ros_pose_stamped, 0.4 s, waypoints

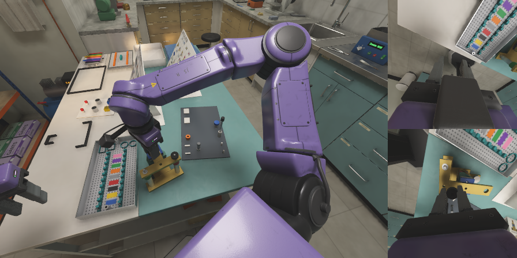R 405 -120 181, 0 -1 -100, 99 16 0, 25. L 454 187 201, 0 0 -100, -16 -99 0, 42. Base. Head -40 49. Camera 110 -50 600, 51 -42 -75, -64 -77 0
right_pose: {position: {x: 0.4046, y: -0.1204, z: 0.1811}, orientation: {x: 0.650, y: 0.760, z: -0.004, w: 0.006}}
right_gripper: {position: 0.0253}
left_pose: {position: {x: 0.4536, y: 0.1867, z: 0.2010}, orientation: {x: -0.997, y: 0.079, z: 0.001, w: 0.001}}
left_gripper: {position: 0.0416}
base: {forward: 0.0000, left: 0.0000, turn_left: 0.000}
head: {pan: -0.698, tilt: 0.850}

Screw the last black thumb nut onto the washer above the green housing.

right_pose: {position: {x: 0.3885, y: -0.0735, z: 0.1945}, orientation: {x: 0.596, y: 0.803, z: -0.002, w: 0.002}}
right_gripper: {position: 0.0201}
left_pose: {position: {x: 0.4541, y: 0.1865, z: 0.2015}, orientation: {x: -0.997, y: 0.083, z: 0.000, w: 0.000}}
base: {forward: 0.0000, left: 0.0001, turn_left: -0.001}
head: {pan: -0.696, tilt: 0.850}
